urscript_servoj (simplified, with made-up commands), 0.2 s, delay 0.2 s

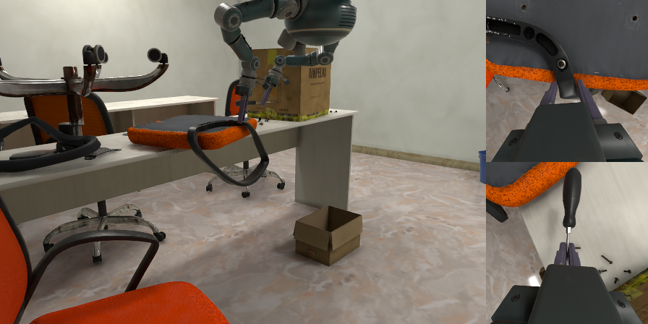R joints 35 21 -51 78 51 -66 -29, 384 -51 867, 17 38 -91, 91 -41 0, 5. L joints 54 77 -122 128 18 -56 120, 150 307 846, 14 12 -98, 59 -81 -2, 40. Torso joints 664. Camera -1031 1351 1075, 72 -64 -25, -67 -74 -1
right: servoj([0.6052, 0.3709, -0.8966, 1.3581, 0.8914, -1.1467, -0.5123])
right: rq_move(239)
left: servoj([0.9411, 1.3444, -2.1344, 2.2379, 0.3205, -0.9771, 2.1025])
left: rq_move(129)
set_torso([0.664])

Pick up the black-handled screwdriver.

right: servoj([0.6055, 0.3737, -0.8942, 1.3590, 0.8949, -1.1448, -0.5160])
right: rq_move(254)
left: servoj([0.9662, 1.3577, -2.1360, 2.2171, 0.3580, -0.9202, 1.9913])
left: rq_move(167)
